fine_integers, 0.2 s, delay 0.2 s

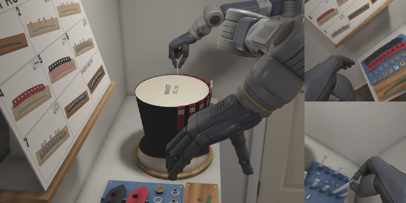R 551 -432 210, 9 0 -100, 99 -12 9, 0, tips 15 39 124, 17 51 125, 7 44 71, -10 40 64, -21 39 57. L 431 392 362, 0 0 -100, -100 0 0, 96, tips 15 12 123, 21 -106 124, 4 -106 125, -13 -107 122, -28 -104 102. Base. Camera 445 861 728, 14 -87 -46, -99 -14 -5
55072,-43155,20985,23076,20350,1058,0,1507,3862,12393,1664,5122,12521,662,4362,7123,-1016,4038,6383,-2113,3920,5735,43064,39216,36245,22210,-22216,-50,9600,1502,1198,12309,2111,-10566,12423,400,-10619,12530,-1255,-10690,12154,-2815,-10436,10223,0,0,0

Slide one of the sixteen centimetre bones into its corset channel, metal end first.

49269,-38515,28987,21767,21526,1589,0,1631,4931,12021,1866,4044,12133,663,4368,6636,-1009,4040,5909,-2013,4020,5435,43002,39230,36270,22212,-22214,-57,9600,1500,1195,12310,2112,-10563,12425,400,-10616,12531,-1257,-10692,12153,-2816,-10435,10223,2,2,-1
